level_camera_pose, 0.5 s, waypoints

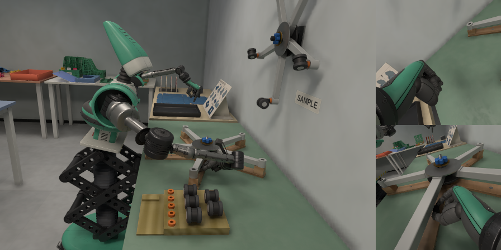R 101 562 1088, -73 65 20, 26 0 96, 8, tips 16 29 125, 15 61 126, 7 44 66, -10 41 59, -21 40 54. L 64 384 1721, 0 100 0, -100 0 2, 0, tips 21 -44 80, 18 -48 125, 6 -44 74, -10 -40 66, -22 -39 60. Base. Camera 590, 2 31 95, 100 -6 0
R525641522427565520526500596008t500500500i500500500m500500500r500500500l500500500 L516596680500600500400500502000t500500500i500500500m500500500r500500500l500500500 B500500500

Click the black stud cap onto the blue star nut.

R533634520427565520526500596000t500506499i501494499r500501500l501499500 Lt499499500m501500500l500501500
